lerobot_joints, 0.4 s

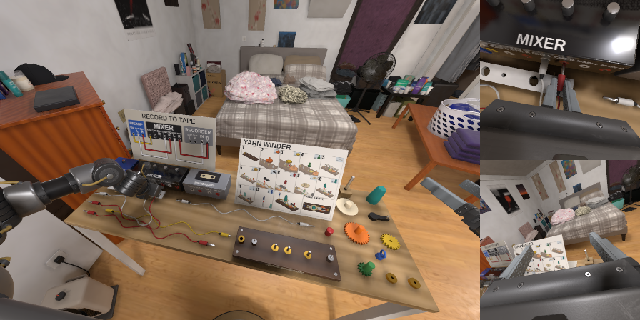R joints -33 58 51 144 -31 -19 -84, 449 -418 1149, 96 26 -7, 24 -95 -18, 110. L joints 56 64 -73 102 -53 -38 -74, 558 465 825, 50 12 -86, -6 -98 -18, 12. Torso joints 734. Base. Camera 139 13 1438, 74 11 -66, 15 -99 0
{"right_j1.pos": -33.0, "right_j2.pos": 58.1, "right_j3.pos": 51.1, "right_j4.pos": 144.3, "right_j5.pos": -31.4, "right_j6.pos": -18.8, "right_j7.pos": -83.7, "right_grip.pos": 100, "left_j1.pos": 56.4, "left_j2.pos": 64.3, "left_j3.pos": -73.0, "left_j4.pos": 102.3, "left_j5.pos": -53.3, "left_j6.pos": -37.8, "left_j7.pos": -74.4, "left_grip.pos": 11, "t1.pos": 733.8, "forward.pos": 0.0, "left.pos": 0.0, "turn_left.pos": 0.0}

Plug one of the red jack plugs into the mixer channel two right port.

{"right_j1.pos": -32.9, "right_j2.pos": 58.2, "right_j3.pos": 50.8, "right_j4.pos": 144.2, "right_j5.pos": -31.3, "right_j6.pos": -18.9, "right_j7.pos": -83.7, "right_grip.pos": 100, "left_j1.pos": 56.9, "left_j2.pos": 63.2, "left_j3.pos": -72.8, "left_j4.pos": 100.3, "left_j5.pos": -53.4, "left_j6.pos": -37.3, "left_j7.pos": -75.3, "left_grip.pos": 0, "t1.pos": 733.8, "forward.pos": 0.0, "left.pos": 0.0, "turn_left.pos": 0.0}
